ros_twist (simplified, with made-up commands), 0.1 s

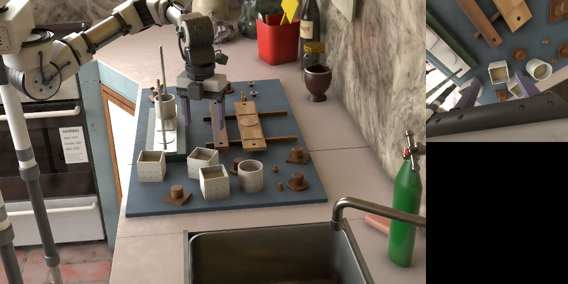R 660 -163 144, 0 0 -100, 90 -43 0, 76. Base. Camera 641 -1421 767, 3 88 -48, 100 -6 -6

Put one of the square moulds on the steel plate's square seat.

twist: {linear: {x: -0.026, y: -0.060, z: -0.109}, angular: {x: -0.01, y: 0.00, z: -0.05}}
gripper: {position: 0.076}
cmd_vel: {linear: {x: 0.000, y: 0.000}, angular: {z: 0.00}}
